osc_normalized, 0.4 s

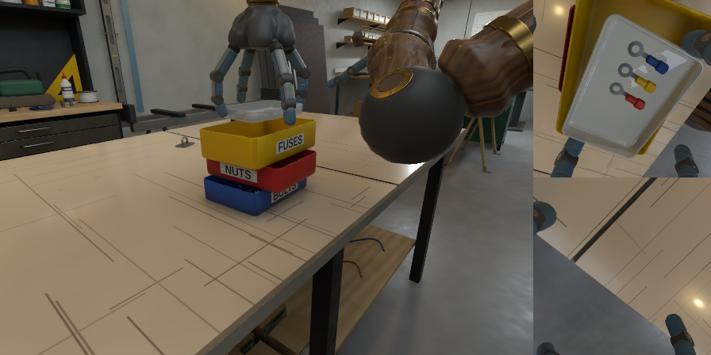R 558 -408 175, 28 -9 -96, 4 -99 11, 173, tips 0 -97 179, 144 0 160, 0 96 179, -144 0 160. L 707 -148 199, 6 -3 -100, -40 -92 0, 154, tips 0 89 179, 116 0 177, -1 -84 179, -115 0 177. Camera 281 328 280, 62 -70 -35, -76 -65 -1

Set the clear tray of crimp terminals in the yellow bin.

[0.000, 0.000, 0.000, 0.000, 0.000, 0.000, -0.78, 0.000, 0.000, 0.000, 0.000, 0.000, 0.000, 0.000, 0.000, 0.000, 0.000, 0.000, 0.000, 0.007, 0.003, -0.054, 0.000, 0.002, -0.028, -0.42, 0.000, 0.000, 0.000, 0.000, 0.000, 0.000, 0.009, 0.000, 0.000, 0.000, 0.000, 0.000]
